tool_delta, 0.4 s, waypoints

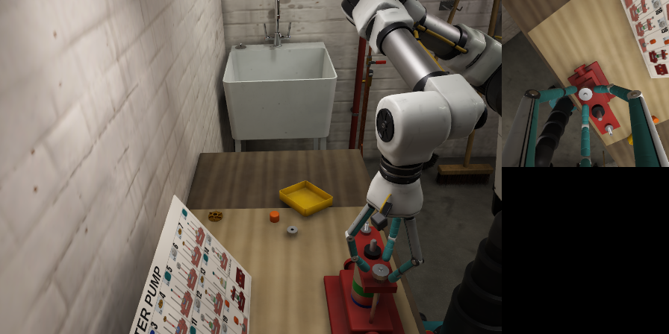R 206 556 495, 0 100 0, -45 0 89, 40, tips 0 -26 200, 23 13 200, -23 13 199. Camera 788, -3 56 83, 100 5 0

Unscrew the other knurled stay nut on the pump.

R501500512500500500501i500500500m500500500
